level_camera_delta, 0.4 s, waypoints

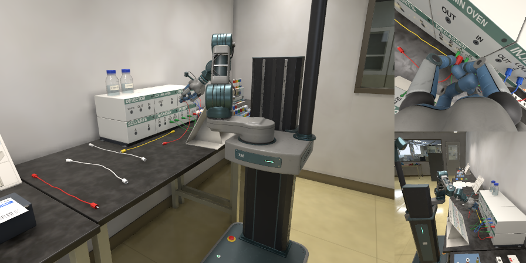R -80 247 1486, -66 72 21, 54 26 80, 0, tips 0 -26 160, 5 0 152, 0 -12 139, 23 0 98. Base. Camera 1250, -1 29 96, 100 2 0

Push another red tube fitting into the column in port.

R468516536501501500500t500529485i485500489m500507506r500500500 B500500500
